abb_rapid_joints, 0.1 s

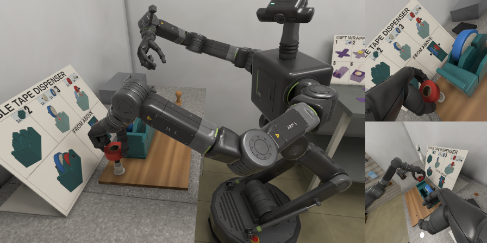R joints 107 40 -73 72 -48 78 -153, 528 -99 248, -56 59 -58, 80 56 -20, 35, tips 15 22 125, 24 72 126, 6 72 125, -10 40 66, -21 39 60. L joints 90 33 -51 61 74 -80 -13, 680 242 101, 0 0 -100, -83 55 0, 54, tips 15 -10 125, 24 -79 125, 6 -79 126, -10 -41 56, -22 -42 52. Torso joints 199. Base. Camera 551 761 513, -12 -84 -53, -99 14 1
T_ROB_R: MoveAbsJ [107.2,39.6,-73.2,71.8,-47.8,78.2,-153.0], vmax, fine, tool0;
T_ROB_R: g_MoveTo 35.4;
T_ROB_R: Set_thumb [14.6,21.8,124.5];
T_ROB_R: Set_index [23.8,72.1,125.5];
T_ROB_R: Set_middle [6.0,72.4,125.3];
T_ROB_R: Set_ring [-9.6,40.2,65.7];
T_ROB_R: Set_little [-21.4,38.9,59.5];
T_ROB_L: MoveAbsJ [89.8,33.0,-50.9,61.0,73.5,-79.6,-12.5], vmax, fine, tool0;
T_ROB_L: g_MoveTo 53.7;
T_ROB_L: Set_thumb [15.1,-10.4,124.5];
T_ROB_L: Set_index [23.7,-79.4,125.3];
T_ROB_L: Set_middle [5.9,-78.8,125.5];
T_ROB_L: Set_ring [-10.2,-41.3,56.3];
T_ROB_L: Set_little [-21.8,-41.7,51.5];
Set_torso [199.1];
Set_base [0.0,0.0,0.0];

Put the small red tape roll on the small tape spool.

T_ROB_R: MoveAbsJ [107.2,39.6,-73.2,71.8,-47.8,78.2,-153.1], vmax, fine, tool0;
T_ROB_R: Set_thumb [14.8,22.0,124.8];
T_ROB_R: Set_index [23.8,71.8,125.5];
T_ROB_R: Set_middle [6.0,72.3,125.2];
T_ROB_R: Set_ring [-9.6,40.2,65.6];
T_ROB_R: Set_little [-21.2,38.9,59.6];
T_ROB_L: MoveAbsJ [89.4,33.2,-50.9,61.4,73.4,-79.2,-12.5], vmax, fine, tool0;
T_ROB_L: g_MoveTo 38.8;
T_ROB_L: Set_thumb [16.0,-24.5,123.5];
T_ROB_L: Set_index [22.8,-73.3,125.2];
T_ROB_L: Set_middle [5.9,-72.1,124.3];
T_ROB_L: Set_ring [-10.1,-43.2,55.7];
T_ROB_L: Set_little [-21.4,-41.7,51.3];
Set_base [-0.1,0.0,0.0];
